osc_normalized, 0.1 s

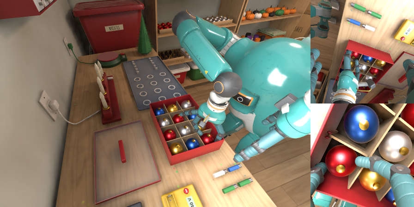R 394 94 55, 10 -7 -99, 56 -82 11, 99, tips 0 -66 146, 12 -2 139, -12 103 128. L 370 252 221, 9 -24 -97, 95 33 1, 126, tips 0 75 145, 12 -74 147, -12 -74 147. Base. Camera 654 364 534, -20 -70 -69, -95 30 -4

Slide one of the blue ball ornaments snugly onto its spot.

[0.000, 0.000, 0.014, 0.000, 0.000, 0.000, -0.57, 0.000, 0.000, 0.000, 0.000, -0.003, 0.006, 0.000, 0.000, 0.000, 0.000, 0.000, 0.000, 0.000, 0.000, 0.000, -1.00, 0.000, 0.000, 0.000, 0.000, 0.000, 0.000, 0.000, 0.000, 0.000, 0.000, 0.000, 0.000]
